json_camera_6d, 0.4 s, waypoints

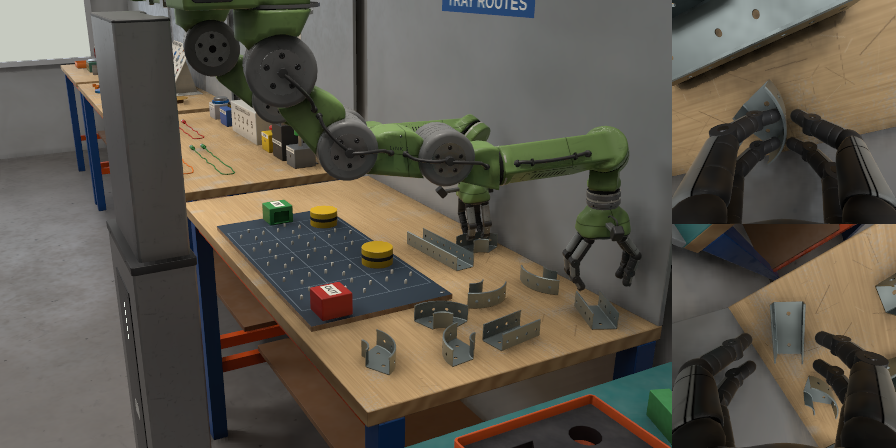R 508 103 1382, 10 93 35, -100 9 3, 70, tips 18 -43 147, 18 43 147, -18 43 147, -18 -43 147. L 342 24 1771, 11 93 35, -12 -34 93, 10, tips 18 14 145, 18 -12 144, -18 -12 144, -18 11 145. Base. Camera 1475, -2 -94 -34
{"right": {"position": [0.508, 0.103, 1.382], "rotation": [0.007, 0.350, -0.937, -0.995, 0.092, 0.027], "gripper": 0.070, "thumb": [0.018, -0.043, 0.147], "index": [0.018, 0.043, 0.147], "middle": [-0.018, 0.043, 0.147], "ring": [-0.018, -0.043, 0.147]}, "left": {"position": [0.342, 0.024, 1.771], "rotation": [-0.986, 0.150, -0.074, -0.122, -0.341, 0.932], "gripper": 0.010, "thumb": [0.018, 0.014, 0.145], "index": [0.018, -0.012, 0.144], "middle": [-0.018, -0.012, 0.144], "ring": [-0.018, 0.011, 0.145]}, "base": [0.000, 0.000, 0.000]}

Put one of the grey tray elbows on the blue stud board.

{"right": {"position": [0.508, 0.103, 1.382], "rotation": [0.007, 0.350, -0.937, -0.995, 0.092, 0.027], "gripper": 0.070, "thumb": [0.018, -0.043, 0.147], "index": [0.018, 0.043, 0.147], "middle": [-0.018, 0.043, 0.147], "ring": [-0.018, -0.043, 0.147]}, "left": {"position": [0.342, 0.028, 1.773], "rotation": [-0.986, 0.153, -0.072, -0.122, -0.341, 0.932], "gripper": 0.003, "thumb": [0.018, 0.009, 0.147], "index": [0.018, -0.010, 0.147], "middle": [-0.018, -0.010, 0.147], "ring": [-0.018, 0.008, 0.146]}, "base": [0.000, 0.000, 0.000]}
